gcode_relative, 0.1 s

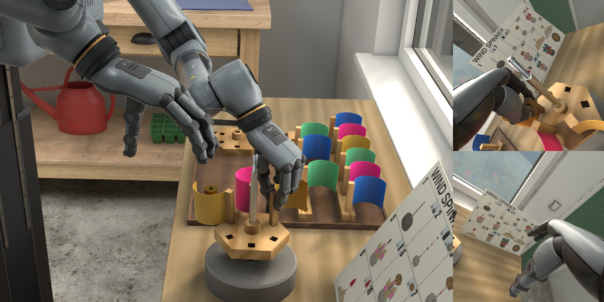R 466 -294 379, 22 1 -98, 97 6 22, 96, tips 17 -13 122, 29 106 123, 6 107 125, -18 107 121. L 545 -19 156, 7 -2 -100, -94 33 -7, 0, tips 17 -34 123, 24 -55 125, 6 -45 64, -14 -43 57. Base. Camera 828 -1047 812, -31 83 -47, 93 36 2

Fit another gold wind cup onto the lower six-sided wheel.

T2 G91 G1 X-0.4 Y0.0 Z-0.6 A0.0 B0.0 C0.0 S0.2
